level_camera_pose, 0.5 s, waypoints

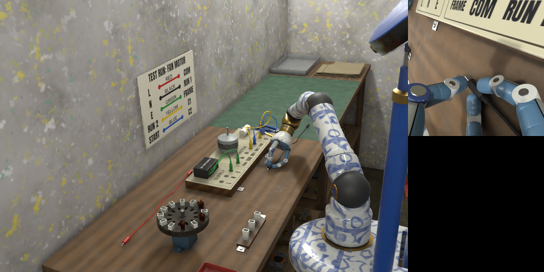R 222 852 1577, -48 61 -63, 38 79 48, 13, tips 0 -20 146, 12 3 145, -11 3 144. Base. Camera 866, -2 41 91, 100 6 0
R556713644452561437538579548013t500500500i500500500m500500500 B500500500

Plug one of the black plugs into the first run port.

R556713644452561437538579548000t500499500i481494488m519493488
